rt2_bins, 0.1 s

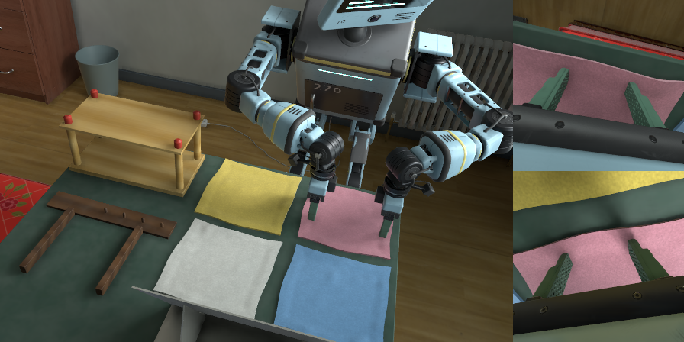R 565 3 16, 0 -1 -100, -100 0 0, 77. L 565 202 16, 0 0 -100, 100 0 0, 77. Base. Camera 1589 49 981, -75 -16 -65, -27 96 7

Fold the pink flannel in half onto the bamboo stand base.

0 128 128 128 128 128 128 80 128 128 128 128 128 128 88 128 128 128
